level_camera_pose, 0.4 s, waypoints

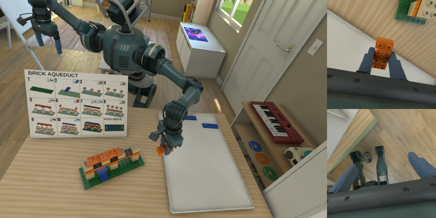R -490 451 856, 0 100 0, -90 0 43, 110. L 109 597 433, 0 100 0, -46 0 89, 31. Base. Camera 1526, 11 66 74, 99 -17 0
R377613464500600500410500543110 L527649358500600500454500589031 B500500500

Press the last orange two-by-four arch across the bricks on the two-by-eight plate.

L501645359499600501450499586000
